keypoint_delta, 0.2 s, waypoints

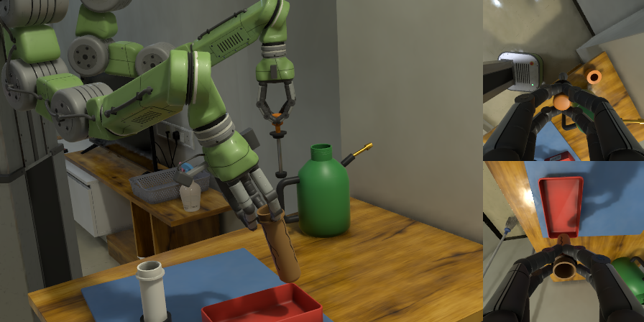R -1 370 980, 34 93 15, -40 0 92, 0, tips 18 -8 146, 18 5 146, -18 26 146, -18 -24 146. L 64 340 1565, 0 100 0, 99 0 -11, 0, tips 19 2 146, 18 -7 146, -18 -7 144, -18 3 144. Base. Camera 580, -2 27 96, 100 8 0

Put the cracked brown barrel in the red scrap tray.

R499505499t500502499i500496498m500495498r500505499 L500500500t499477485i500534477m500529481r500471480 B500500500
